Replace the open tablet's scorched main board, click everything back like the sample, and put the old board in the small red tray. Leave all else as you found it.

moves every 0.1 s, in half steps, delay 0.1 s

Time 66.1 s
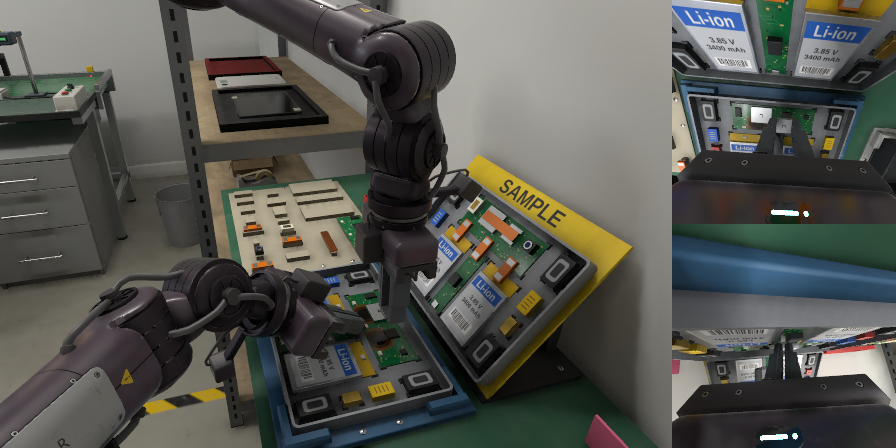C528 R504599365568557547445498583003e445556255 L514593365500600500528500404021e457496402

L468500585
L461500598
L454502600e451486577
L450502599e444484573
L446502596e443488567
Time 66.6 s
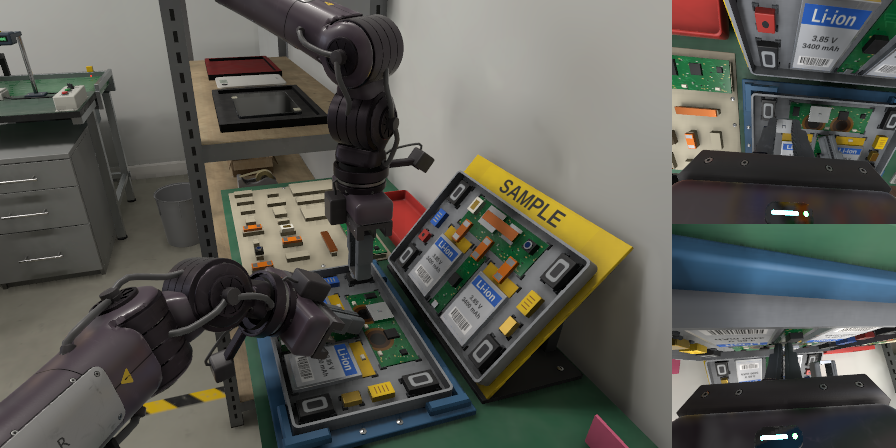C528 R504599365568557546445498583003e445556255 L503593390500600500528499404021e444493423

L450504591
L454506582
L464512564
L473522547
L483532527
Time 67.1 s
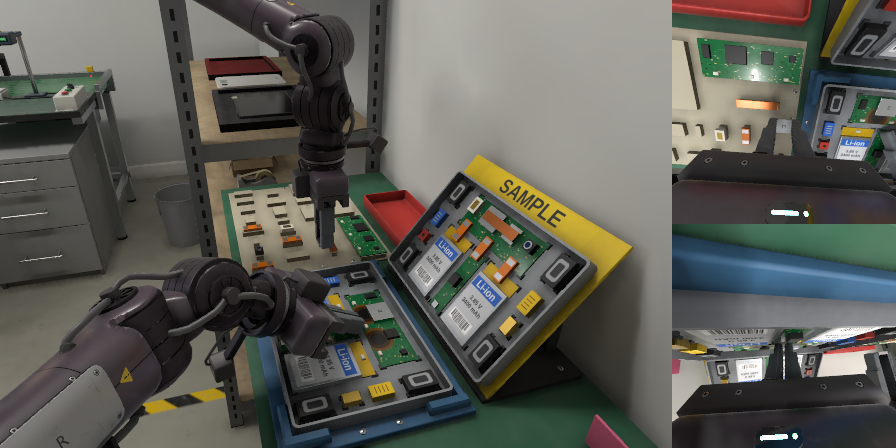C528 R504599365568557546445498583003e445556255 L491596410500600499528499404021e431492435

L493534511502500500500
L500528502
L502520500
L500512498
L500508498500500500510
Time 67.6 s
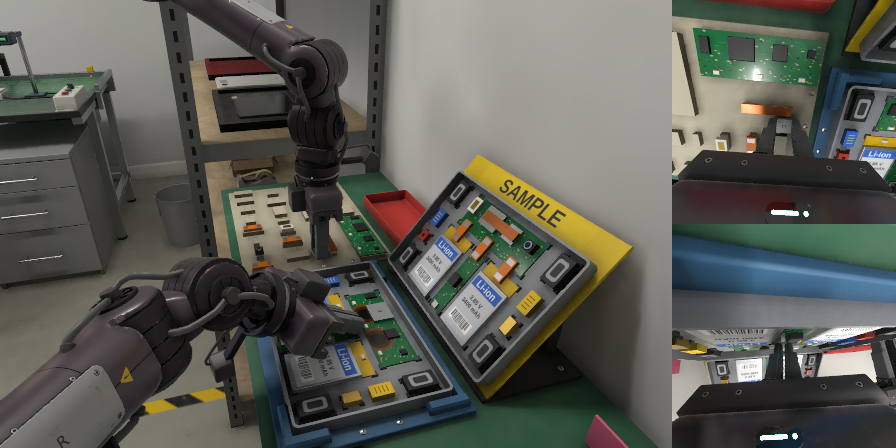C528 R504599365568557546445498583003e445556255 L490603412500600500528500404021e431495434

L500504500500500500508
hold
L500500500
hold
hold
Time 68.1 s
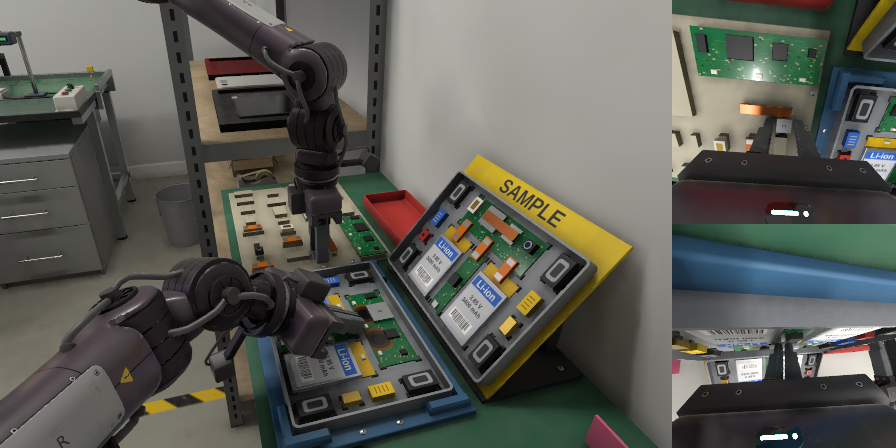C528 R504599365568557546445498583003e445556255 L490603412500600500528500404029e431496434

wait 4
L500500498
hold
hold
L502500499
hold
L500498498
L500486500
L500472498
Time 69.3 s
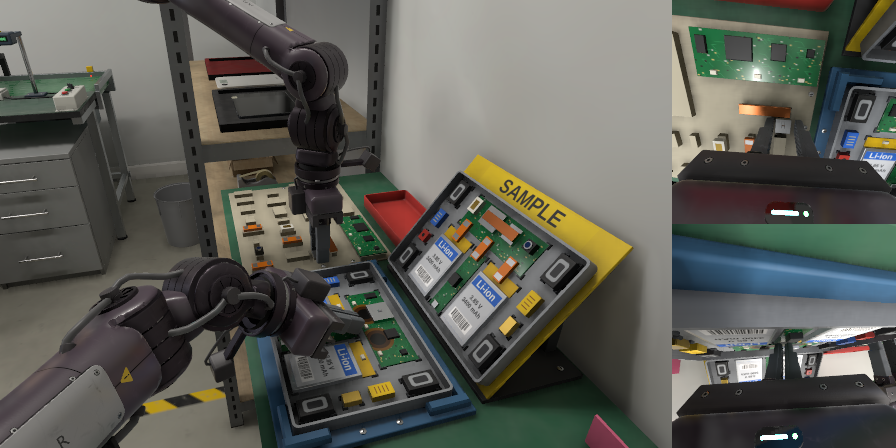C528 R504599365568557546445498583003e445556255 L490603412500600500528500404029e431495434

L504466491
L510466482500500500512
L520472466
L528480449
L541488430e553496457
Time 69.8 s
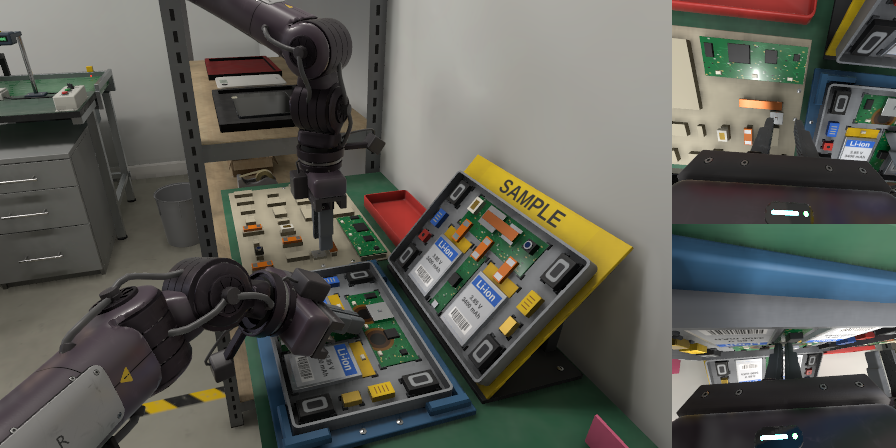C528 R504599365568557546445498583003e445556255 L493594406500600500528500404034e435492432

L549494415
L553498408
L550500409
L544500418
L537500429
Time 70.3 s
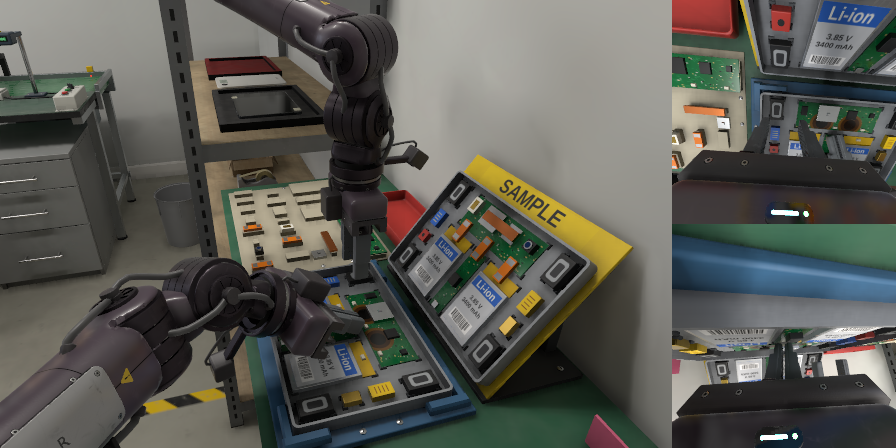C528 R504599365568557546445498583003e445556255 L507593383500600500528500404041e450494415

L528504443
L518510457
L510512476
L504512493
L501510502
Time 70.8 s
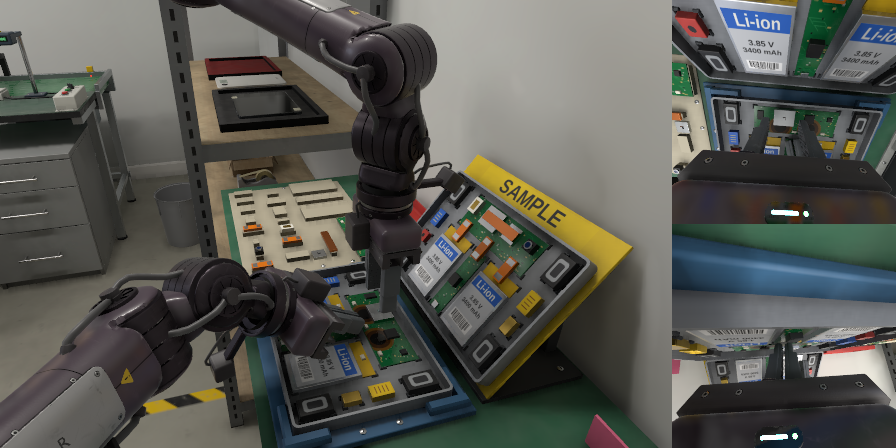C528 R504599365568557546445498583003e445556255 L512595371500600500528500404041e455496406

L500504502
hold
L500500500
L500502500
L500510500
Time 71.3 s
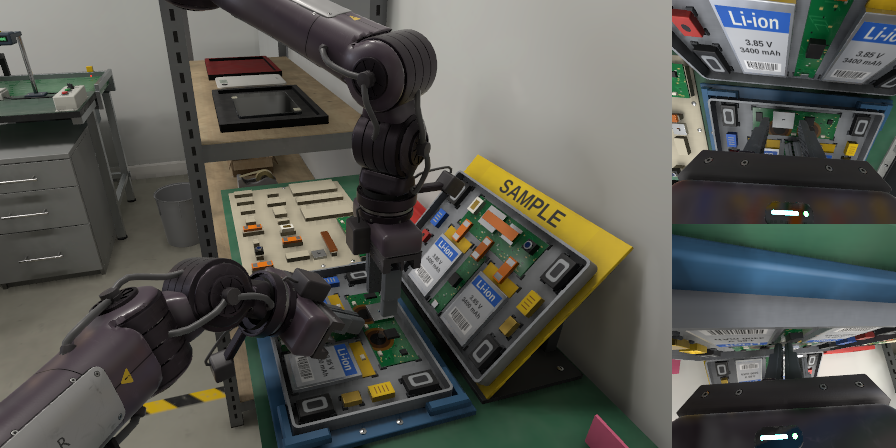C528 R504599365568557546445498583003e445556255 L512596371500600500528500404041e455497406

L500518502
L500520500
L500518500
L500512500
L500506502
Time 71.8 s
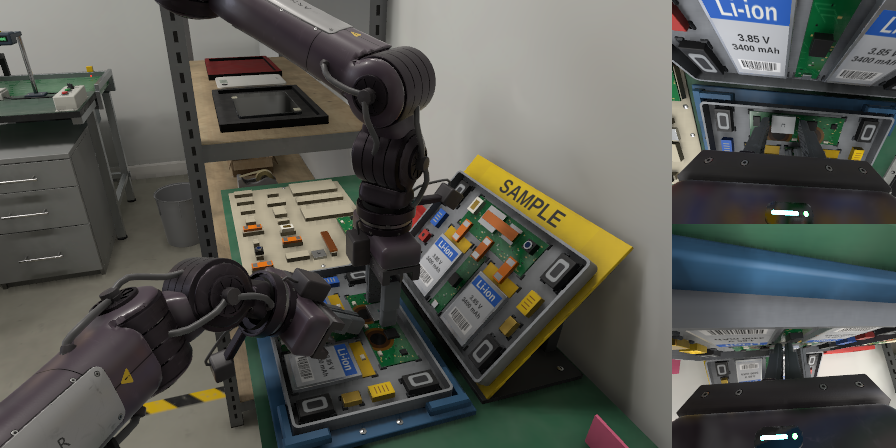C528 R504599365568557546445498583003e445556255 L512600371500600500528500404041e455499404

hold
L500502500500500500481
hold
hold
hold
hold
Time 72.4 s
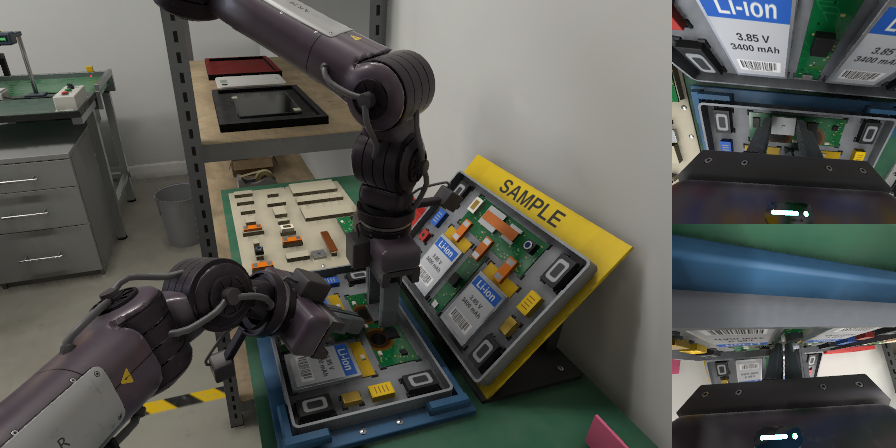C528 R504599365568557546445498583003e445556255 L512601372500600500528500404033e455499404

hold
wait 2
L500490500
L500478500
L500466500
L498470500
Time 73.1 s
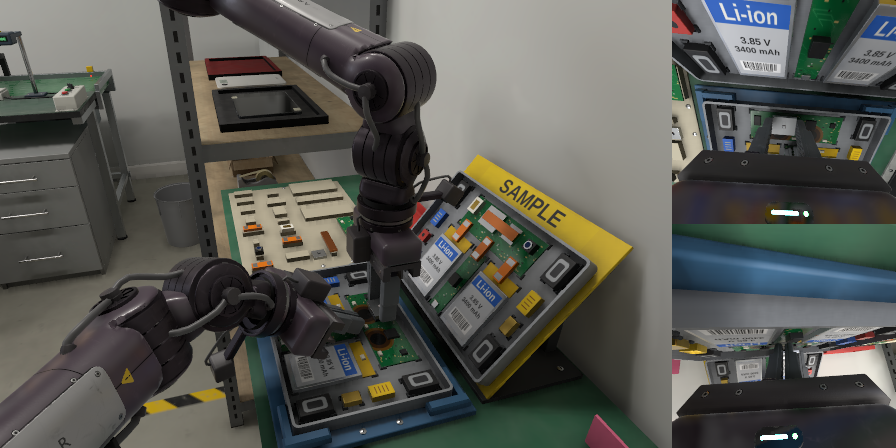C528 R504599365568557546445498583003e445556255 L512597371500600500528500404033e455497406

L500478500
L500486502
hold
L502498500
hold
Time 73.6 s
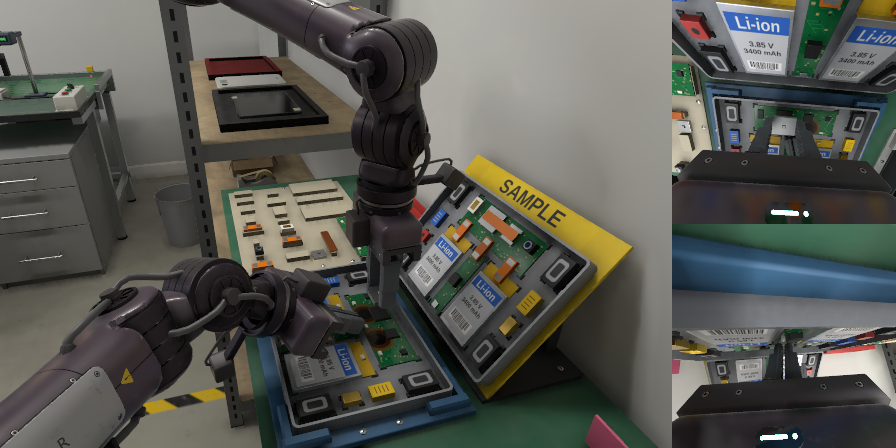C528 R504599365568557546445498583003e445556255 L512593371500600500528500404033e455495406

L500500500
L500500502
L495500513
L488500526
L475500545
L461500563
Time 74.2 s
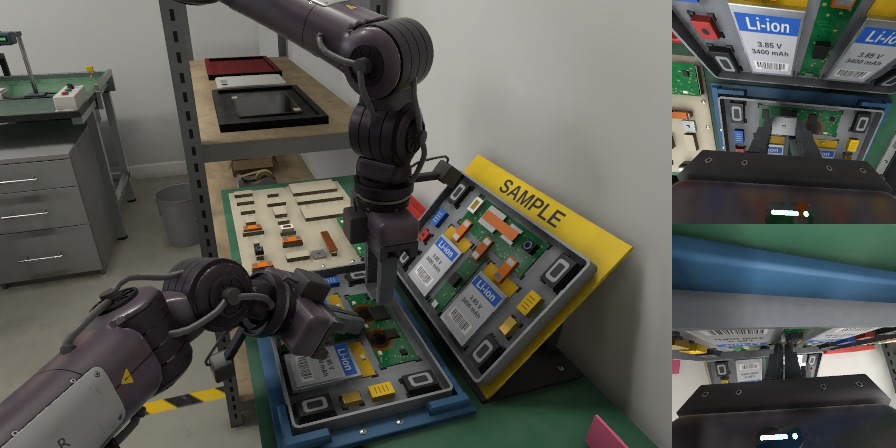C528 R504599365568557547445498583003e445556255 L510593375500600500528500404033e452495412

L448502574
L439502576e445486569
L433500575500500502500e441486566
L436500573e436488561
L439504568e441494552
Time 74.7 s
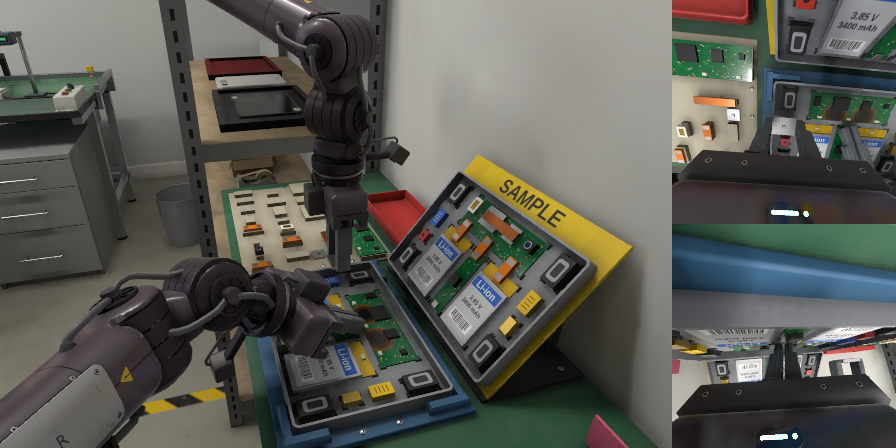C528 R504599365568557546445498583003e445556255 L495593395500600500528500404033e436492431

L446506561e447494541
L456514549
L467516537
L478524522
L492528508
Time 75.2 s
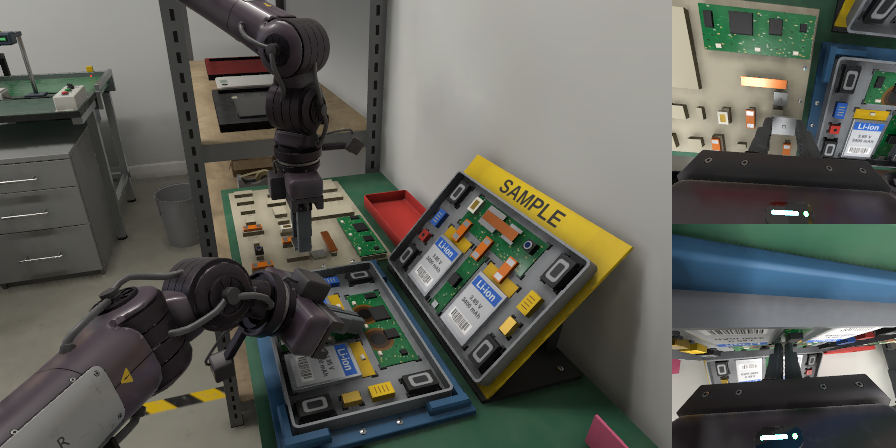C528 R504599365568557546445498583003e445556255 L482596409500600500528500404033e425492439

L500524502
L500516500
L500510498
L500506498500500500510
L500504500500500500508
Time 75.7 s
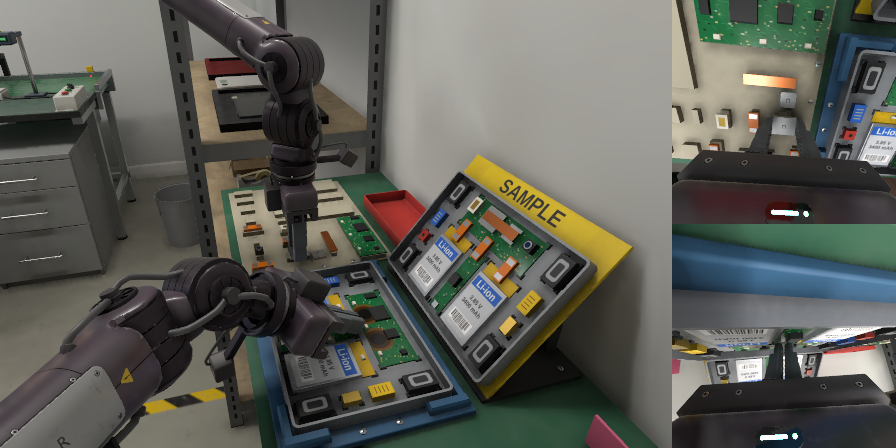C528 R504599365568557546445498583003e445556255 L482601410500600500528500404033e425494438

L500502500
hold
hold
hold
hold
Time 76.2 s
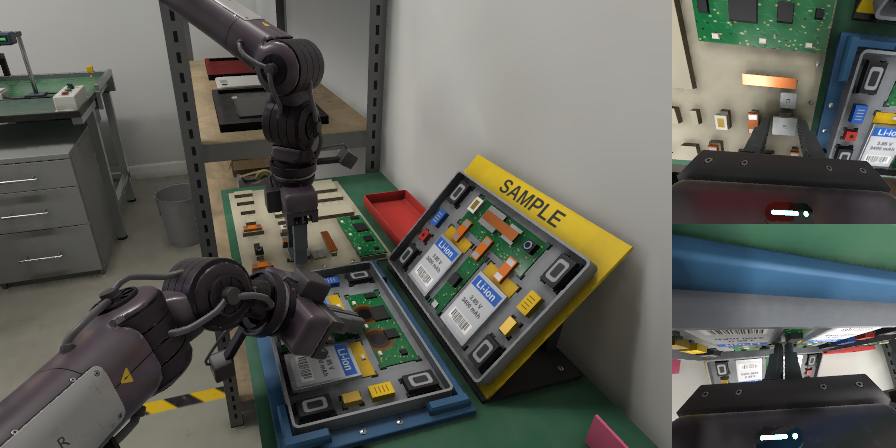C528 R504599365568557546445498583003e445556255 L482601410500600500528500404041e425494438

hold
R489532487 L502490499
R489518487 L502478499
R489508487 L504472493501500496500
R489498487 L508470485502500492530
R486486489 L516472475503500488500
